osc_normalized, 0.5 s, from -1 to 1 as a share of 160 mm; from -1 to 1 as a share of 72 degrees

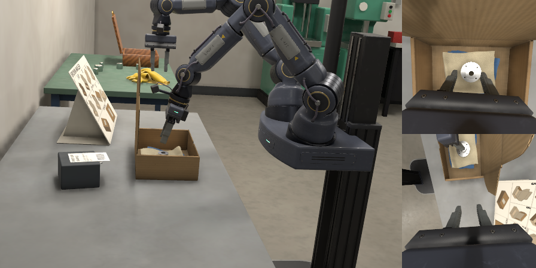R 559 -154 1089, -1 8 -100, 100 1 -1, 36. L 543 76 898, 30 0 -95, -5 -100 -1, 55. Base. Camera 661 1673 1392, -14 -95 -28, -99 13 8

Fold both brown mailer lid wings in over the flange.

[0.425, 0.173, 0.041, -0.041, -0.003, 0.001, 0.34, -0.041, 0.527, 0.516, 0.058, 0.061, -0.406, 0.00, 0.000, 0.000, 0.000]
